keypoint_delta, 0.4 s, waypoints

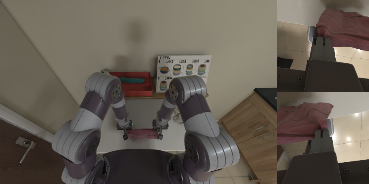R 139 731 290, -1 100 3, 100 1 0, 2. L -86 730 286, 2 100 3, 100 -2 0, 2. Base. Head 0 48. Camera 1019, 0 74 67, 100 0 0

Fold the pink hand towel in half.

R500539519505500501496500501 L499539518497500502506500501 B500500500
